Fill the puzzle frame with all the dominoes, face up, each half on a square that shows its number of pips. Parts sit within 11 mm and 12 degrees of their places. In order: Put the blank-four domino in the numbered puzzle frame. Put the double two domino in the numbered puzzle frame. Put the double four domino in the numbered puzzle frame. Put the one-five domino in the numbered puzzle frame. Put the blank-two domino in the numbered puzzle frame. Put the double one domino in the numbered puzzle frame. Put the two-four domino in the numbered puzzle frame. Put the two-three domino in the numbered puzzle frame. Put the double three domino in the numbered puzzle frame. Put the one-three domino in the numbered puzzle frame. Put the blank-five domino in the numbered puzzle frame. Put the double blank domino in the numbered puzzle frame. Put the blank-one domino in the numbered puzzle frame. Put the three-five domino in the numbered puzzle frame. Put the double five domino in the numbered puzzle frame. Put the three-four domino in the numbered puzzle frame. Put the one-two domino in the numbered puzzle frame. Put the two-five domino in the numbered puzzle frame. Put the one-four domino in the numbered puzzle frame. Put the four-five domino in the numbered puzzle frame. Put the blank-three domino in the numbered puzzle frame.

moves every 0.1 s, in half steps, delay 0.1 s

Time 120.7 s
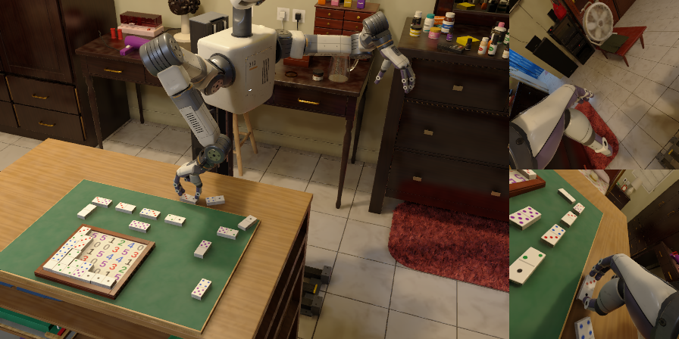C534 R448741577499600501409499542043t515518624i524576625m506576625r490540566l479539560e436623578 L625677658500600500420500560096t515512623i521394624m504394625r487393622l472396602e612672744

Rt500487500
hold
Ri500501500
hold
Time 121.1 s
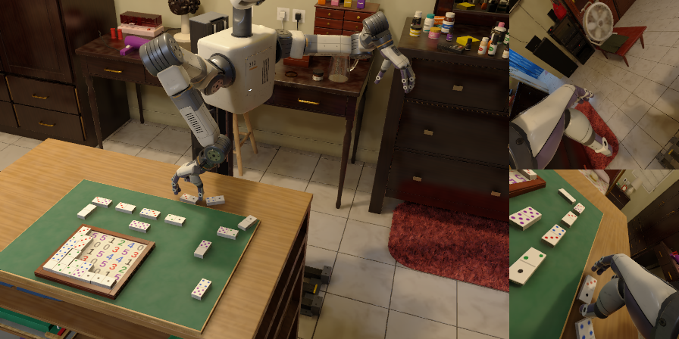C534 R448741577499600501409499542074t515503624i524591625m507591625r490540566l479539560e436623578 L625677658500600500420500560096t515512623i521394624m504394625r487393622l472396602e612672744

hold
R500502500
R500514500
R500524500
R500522500
R497512499
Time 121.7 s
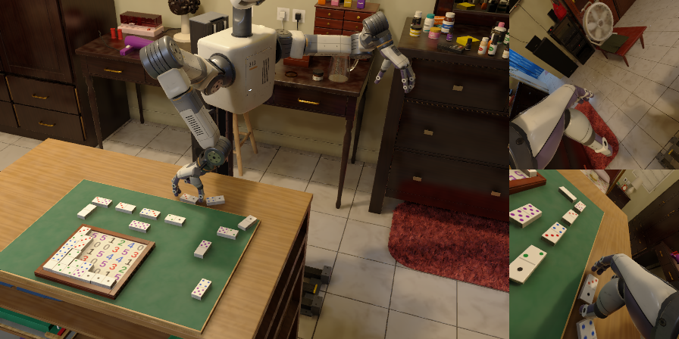C534 R448744577499600501409499542074t515502624i524591626m507591625r490540566l479539560e436625576 L625677658500600500420500560096t515512623i521394624m504394625r487393622l472396602e612672744

R500504500
hold
hold
hold
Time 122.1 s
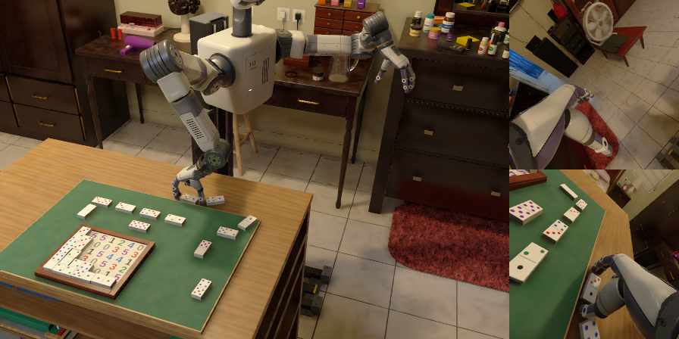C534 R448745577499600501409499542074t515502624i524591626m507591625r490540566l479539560e436627575 L625677658500600500420500560096t515512623i521394624m504394625r487393622l472396602e612672744

Rt500506500i500496500m500495500
hold
Rt500506500i500496500m500495500
Rt500505500i500496500m500495500
Rt500505500i500495500m500495500
